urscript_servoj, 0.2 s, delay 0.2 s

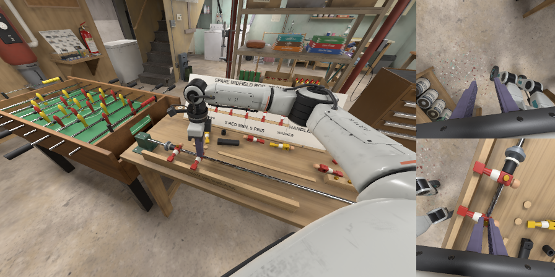R joints 85 33 -86 86 -93 91 -6, 515 -170 925, -1 0 -100, 85 -53 -1, 12. L joints 104 104 -97 130 -83 102 55, 239 418 965, -12 -5 -99, 47 -88 -1, 42. Torso joints 376. Base. Head -25 42. Camera 146 -35 1352, 67 -31 -67, -42 -91 0
servoj([1.4896, 0.5828, -1.5069, 1.4970, -1.6304, 1.5934, -0.0982]) # right
rq_move(232) # right
servoj([1.8161, 1.8218, -1.6996, 2.2763, -1.4414, 1.7768, 0.9626]) # left
rq_move(172) # left
set_torso([0.376])
set_base([0.000, 0.000, 0.0000])
set_head([-0.4351, 0.7316])

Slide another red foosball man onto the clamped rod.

servoj([1.4898, 0.5811, -1.5082, 1.4941, -1.6295, 1.5957, -0.0992]) # right
rq_move(196) # right
set_base([0.000, 0.000, -0.0002])
